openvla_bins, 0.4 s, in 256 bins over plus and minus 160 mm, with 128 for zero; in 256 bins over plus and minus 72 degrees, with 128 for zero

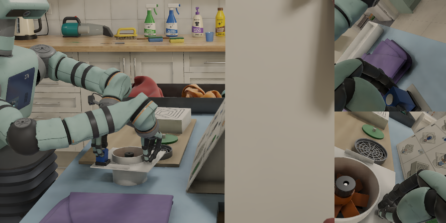R -55 129 1567, -19 90 39, 59 -22 78, 0, tips 12 37 104, 19 44 105, 4 42 104. L -185 111 1560, 2 97 23, 26 -22 94, 21, tips 12 -22 104, 18 -55 105, 4 -56 105. Base. Camera 1400, -2 -97 -25

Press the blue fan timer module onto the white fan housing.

128 128 128 128 128 128 1 128 128 128 128 128 128 128 128 128 128 121 126 128 128 128 19 129 124 127 128 129 128 128 129 128 128 128 128
